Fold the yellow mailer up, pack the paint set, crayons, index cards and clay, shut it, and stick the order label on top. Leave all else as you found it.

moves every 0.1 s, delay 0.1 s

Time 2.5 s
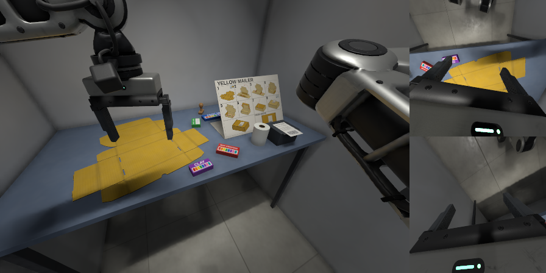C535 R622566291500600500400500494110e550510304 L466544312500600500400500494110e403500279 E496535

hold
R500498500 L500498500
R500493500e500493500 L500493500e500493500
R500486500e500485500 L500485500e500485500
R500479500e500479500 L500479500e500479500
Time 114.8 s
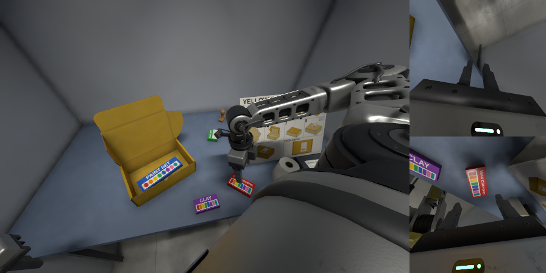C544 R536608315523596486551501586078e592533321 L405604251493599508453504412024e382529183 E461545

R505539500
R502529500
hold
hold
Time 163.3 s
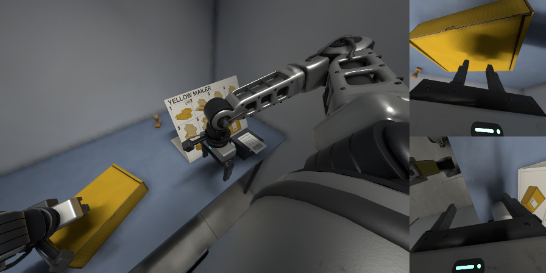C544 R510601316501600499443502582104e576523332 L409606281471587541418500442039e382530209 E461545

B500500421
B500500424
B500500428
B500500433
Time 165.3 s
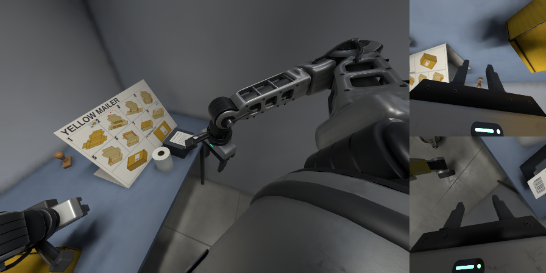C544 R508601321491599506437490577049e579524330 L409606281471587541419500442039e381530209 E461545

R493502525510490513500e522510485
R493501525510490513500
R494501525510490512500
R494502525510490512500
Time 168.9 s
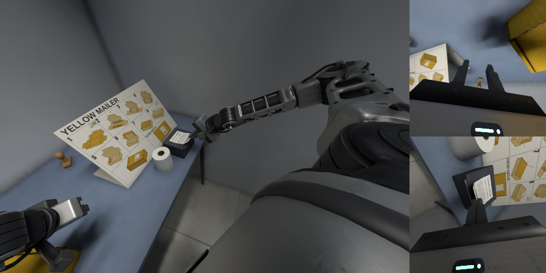C545 R485606360433569528436428527000e582534329 L409606281471587540419500442039e382530209 E461545

R500462499
R504461499
R504475498
R501491499
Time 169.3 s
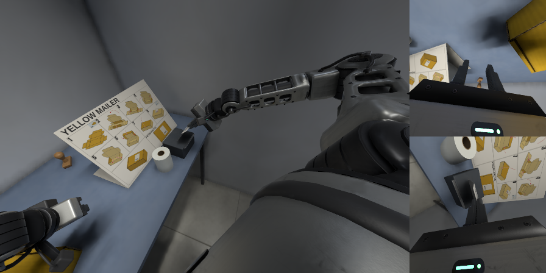C544 R485591360433569528436428527000e586529326 L409606281471587541419500442039e381530209 E461545

hold
hold
R488493483500504499500
R476485467500507500500e485495510
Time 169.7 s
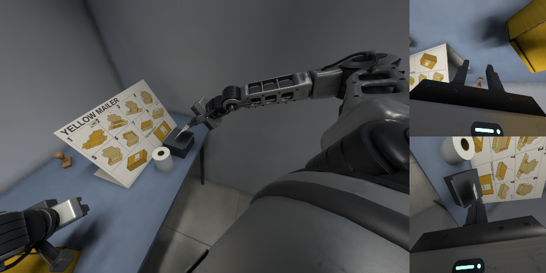C544 R485590359434570528436428528000e587529325 L409606281471587540419500442039e381530209 E461545

R469484460500509500500
R469489460500509500500
R469496459500509500500
R468501458500509501500
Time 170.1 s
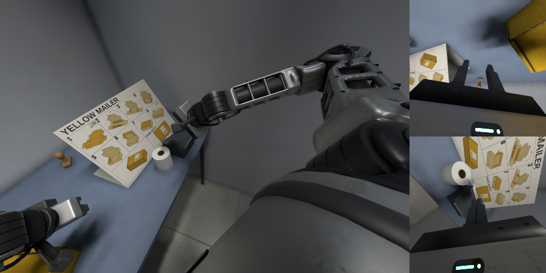C544 R474584344438570535439428534000e577527332 L409606281471587540419500442039e382530209 E461545

R468503457500510501500e435504520
R469503457500510500500
R469504458500509500500
R469505458499509500500
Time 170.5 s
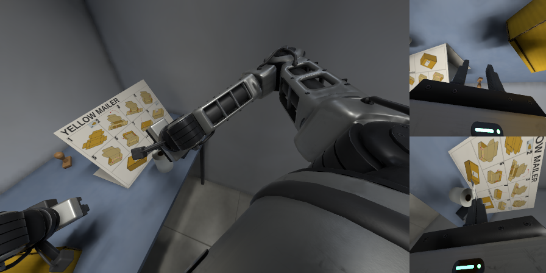C544 R458585324444569545445428543000e550529340 L409606281471587540419500441039e382530209 E461545

R469504459500509500500
R471503461500508500500
R482502475500505500500
R494501491
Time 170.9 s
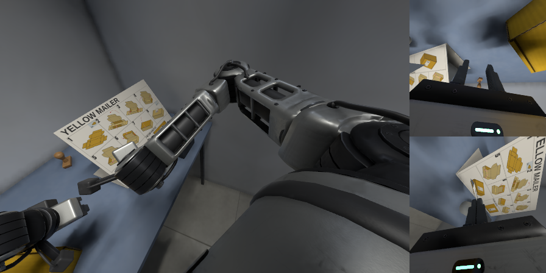C544 R445587307450570551451428550000e519535336 L409606281471587540419500441039e382530209 E461545

hold
hold
R500500500 B500500501
B500500506
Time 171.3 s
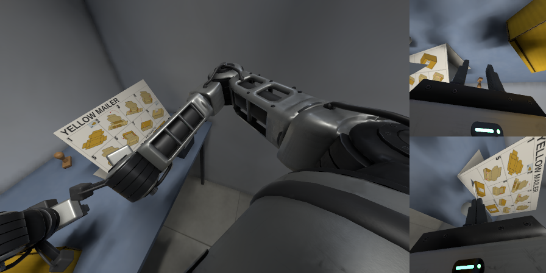C544 R445587306450570552452428550000e515536335 L409606281471587540419500442039e382530209 E461545

B500500515
B500500527
B500500538
R499500499 L499500499 B500500547
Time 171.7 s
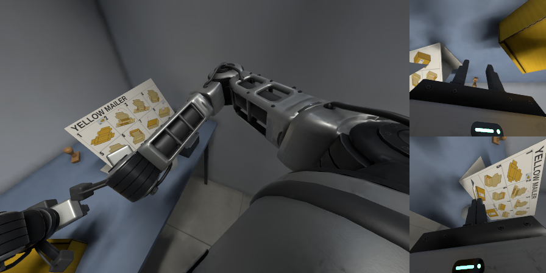C545 R445587306450570552452428550000e517536335 L409606281471587540419500441039e381530210 E461545

B500500556
B500500564
B500500570
L500500499 B500500574
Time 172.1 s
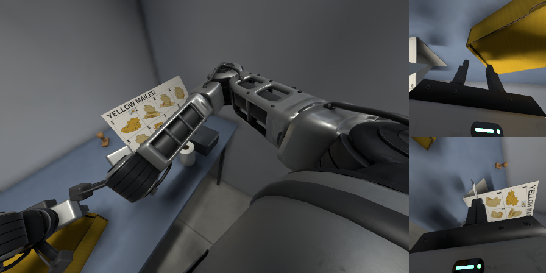C544 R445587306450570552451428550000e518536334 L409606280471587540419500442039e381530212 E461545

B500500578
B500500579
B500500579
B500500577
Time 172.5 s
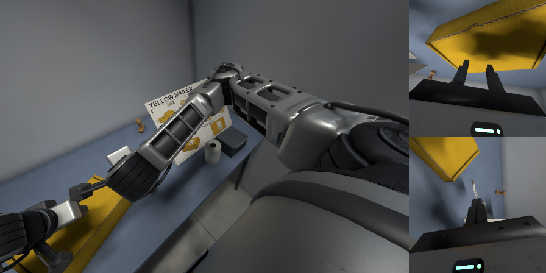C544 R445587306450570552451428550000e518536334 L409606280471587541419500442039e381530212 E461545

B500500574
B500500570
B500500563
B500500555
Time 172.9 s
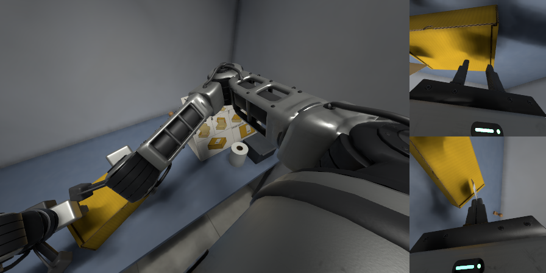C544 R445587306450570552451428550000e518536334 L409606280471587541419500442039e381530211 E461545

B500500546
L501500501 B500500537
B500500526
B500500515
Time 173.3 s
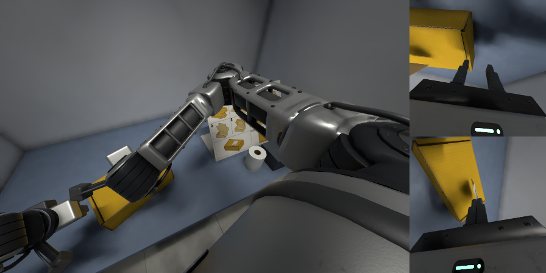C544 R445587306450570552451428550000e516536335 L409606281471587541419500442039e381530210 E461545

R501500501 L500500501
hold
hold
hold
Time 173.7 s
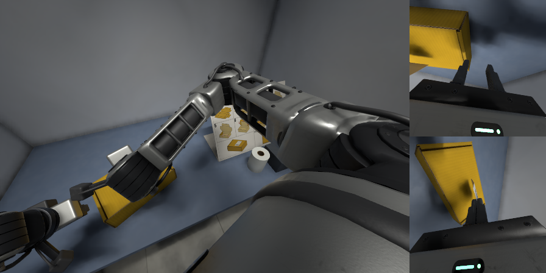C544 R445587306450570552451428550000e515536335 L409606281471587541419500442039e381530209 E461545

hold
R493503513 L500499488497495496520
R487507526500499500500 L500498475495489492500
R488515525 L500497470494487491500
R493522515 L500497470493487491500
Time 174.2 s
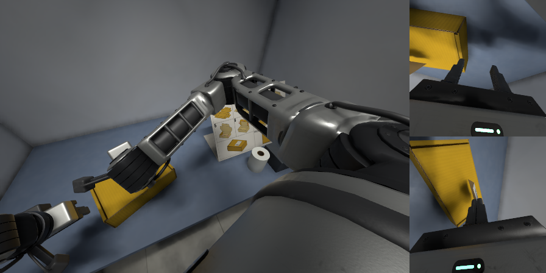C544 R442588312450570551451428550000e518536336 L409606275473590535424502435059e381529205 E461545

R497521507 L500498471493487490500
R499517502 L500498471493487490500
R502517497 L500498470493487491500
R506519494 L500498470493487491500
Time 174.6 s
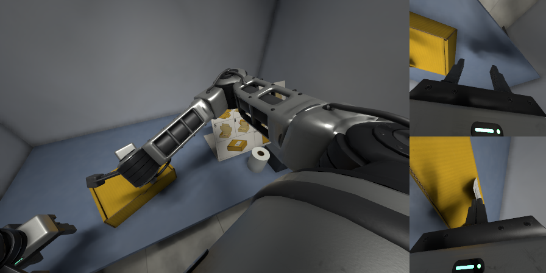C545 R440596316450570551451428549000e519540336 L409605264480595523436505423059e381528195 E461545

R508521493 L499498471494487491500
R508523492 L500497473494488491500
R507522492 L500498483496492494500
R506519494 L500500494
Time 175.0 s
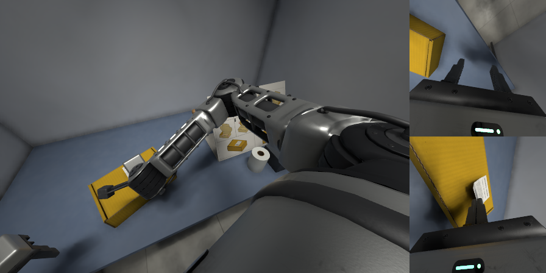C544 R443606313449569551451428549000e519546334 L409603250491599509455504411059e382528184 E461545

R504514496
R503509498500500500516
R500504500
R498497502
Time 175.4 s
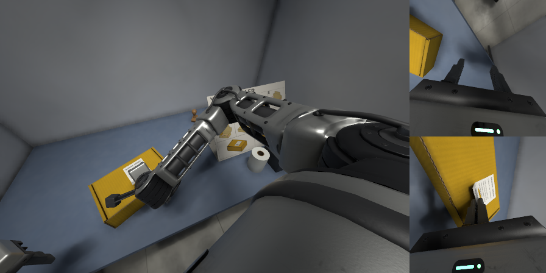C544 R445612311449569551451428549015e519550333 L409603249493599508458504410059e382528183 E461545

R505495495
R514496487e500499500
R517495483
R514492486
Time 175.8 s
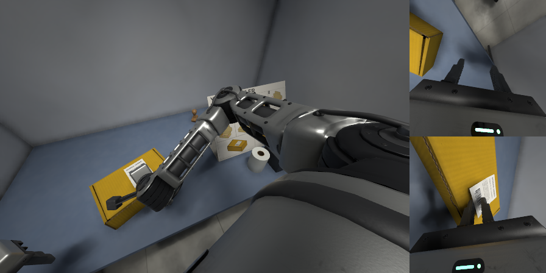C545 R447611309449569551451428549016e519550333 L409604249493599508457504410059e382528183 E461545

R508495491
hold
R500500500
hold
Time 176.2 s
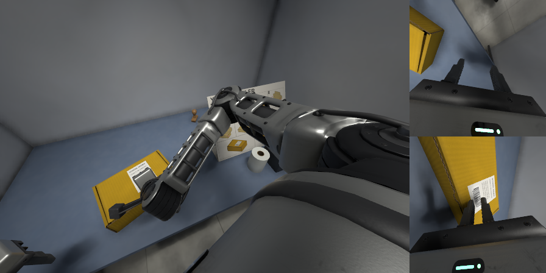C544 R451609305449569551451428549016e519550333 L409604249493599508457504410059e382528183 E461545

R500500501499500499500
R497501503495500495500
R494502506491500490500
R493502507488500488500
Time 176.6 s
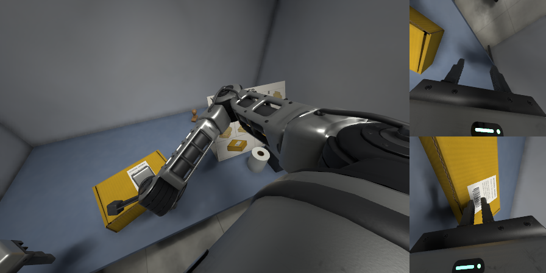C544 R450609306453574548448433553016e519549334 L409604249493599508457504410059e382528183 E461545

R493502507487500488500
R493502507488500488500
R493502506488500488500
R493502506488500488500
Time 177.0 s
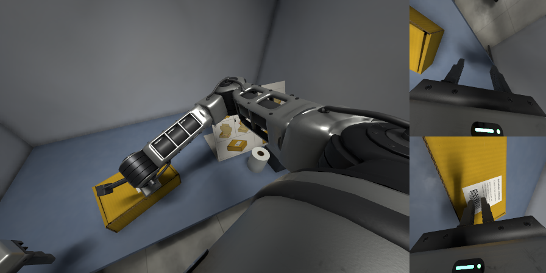C544 R447610309468589533437454563016e520545335 L409604249493599508457504410059e382528183 E461545

R493502507488500488500
R494502507487500488500
R493502506487500488500
R493502506488500488500
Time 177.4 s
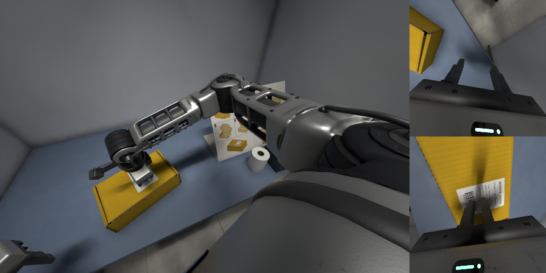C544 R444611312485598515431479570016e517542335 L409604249493599508457504410059e382528183 E461545

R494503506489500489500
R496509504493500493500
R499515501
R501515500
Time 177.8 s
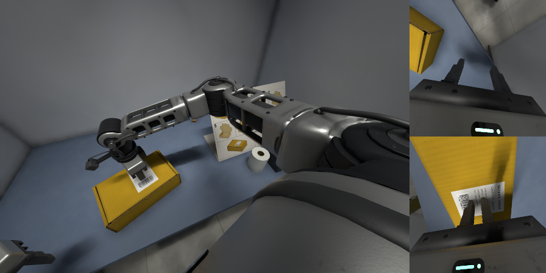C544 R442614314498600502430497571016e511544332 L409604249493599508457504410059e382528183 E461545

R500510500
R500506500
hold
R500504500
R500501500
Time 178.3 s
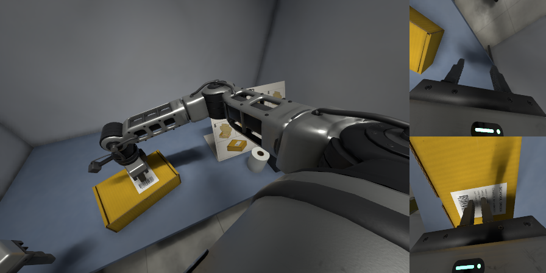C544 R442616314498600502430497571016e511545332 L409604249493599508457504410059e382528183 E461545

R500495501
R498490503
R490491510
R482495517
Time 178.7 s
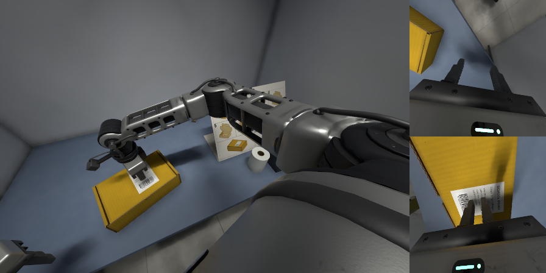C544 R441613315498600502430497571016e511544332 L409604249493599508457504410059e382528183 E461545

R478498521
R479500520
R487505513
R496510505
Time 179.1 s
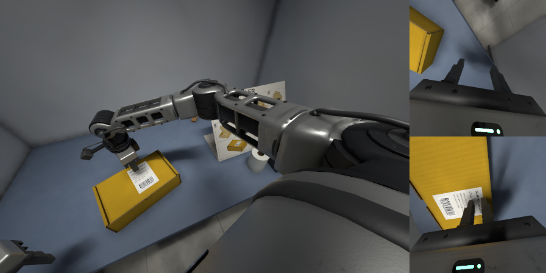C544 R434613323498600502430497571016e505544329 L409604249493599508457504410059e382528183 E461545

R500511501
R500508500
R500506500
hold
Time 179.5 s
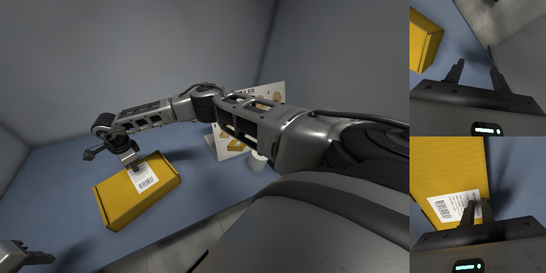C544 R432616324498600502430497571016e503545328 L409604249493599508457504410059e382528183 E461545

hold
R500505500
R500503500
R500500500
R501495501500500501540
R505477502500500501540
R512462504500500500535
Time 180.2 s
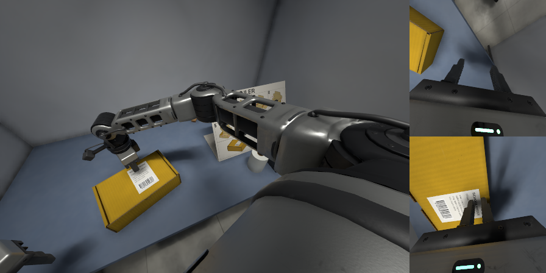C544 R433615324498600502430497571025e504545328 L409604249493599508457504410059e382528183 E461545

R528467508
R542482513
R550490516
R551491516
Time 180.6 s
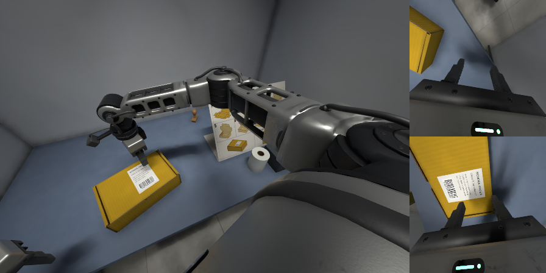C544 R444602327498600503430496571060e516538335 L409604249493599508457504410059e382528183 E461545

R551491515e549491511
R550491515e549490507
R551491515e550492503
R548492514e548493500
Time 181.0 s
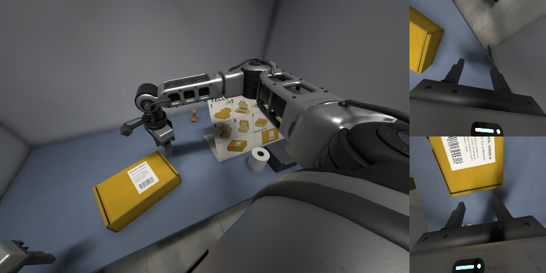C544 R465599334497600502430496571060e538535340 L409604249493599508457504410059e382528183 E461545

R530495509
hold
hold
hold
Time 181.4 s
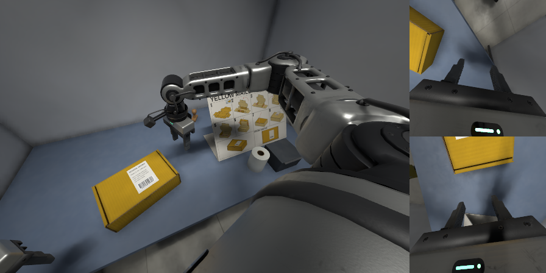C544 R479595338497600502430497571060e551532340 L409603249493599508457504410059e382528182 E461545

hold
hold
R500500500
hold
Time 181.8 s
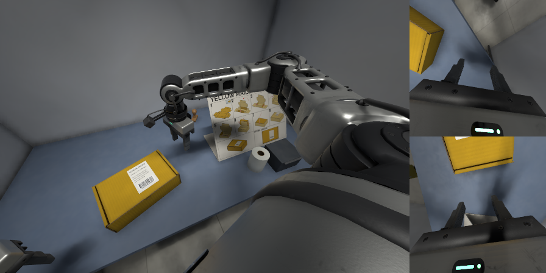C544 R478595338498600502430497571060e551532340 L409603249493599508457504410059e382528183 E461545

hold
hold
hold
hold
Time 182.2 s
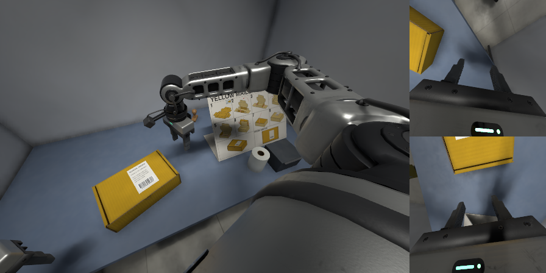C544 R478595338498600502430497571060e551532340 L409603249493599508457504410059e382528183 E461545

done
